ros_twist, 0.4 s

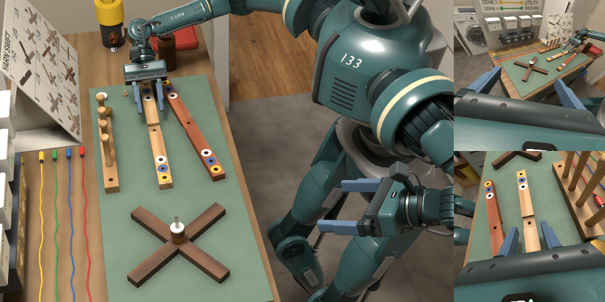R 450 -342 66, 13 77 -63, 99 -17 0, 46. L 297 346 330, 64 -66 -39, -75 -66 -11, 110. Base. Camera 769 1025 1221, -26 -68 -69, -93 37 0

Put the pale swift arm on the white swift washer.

right_twist: {linear: {x: -0.003, y: 0.004, z: -0.042}, angular: {x: -0.02, y: 0.01, z: 0.00}}
right_gripper: {position: 0.046}
left_twist: {linear: {x: 0.000, y: 0.000, z: 0.000}, angular: {x: 0.00, y: 0.00, z: 0.00}}
left_gripper: {position: 0.110}
cmd_vel: {linear: {x: 0.000, y: 0.000}, angular: {z: 0.000}}
